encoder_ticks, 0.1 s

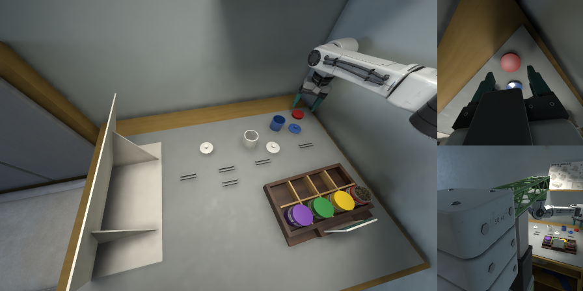R joints 50 80 -97 58 86 -79 42, 926 -303 76, 0 1 -100, -55 -84 -1, 72. Torso joints 436. Base. Head -12 58. Camera 510 181 542, 52 -11 -85, -21 -98 0
2619,2961,940,2712,3029,1153,2531,72,436,0,0,2048,1912,2708

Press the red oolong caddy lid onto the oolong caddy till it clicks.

2599,2942,936,2664,3020,1172,2507,72,436,0,0,2048,1912,2707
